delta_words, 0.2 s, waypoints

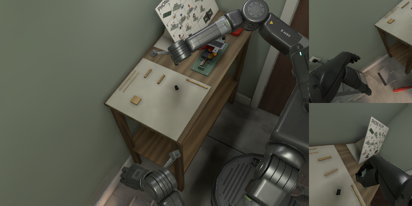R 0 958 840, 0 100 6, 2 -6 100, 1, tips 15 36 124, 16 59 125, 7 45 63, -10 42 56, -22 42 51. L -138 939 294, 0 100 0, 82 0 -57, 96, tips 15 12 123, 21 -106 124, 4 -106 125, -13 -107 122, -28 -104 102. Base. Camera 1926, -9 84 54, 99 10 0

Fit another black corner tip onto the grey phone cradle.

R right 21 up 14 away 27 ccw 10 close 1t501514495i502487495m500500500r500500500l500500500 L up 1 tipaway 0 B500500500
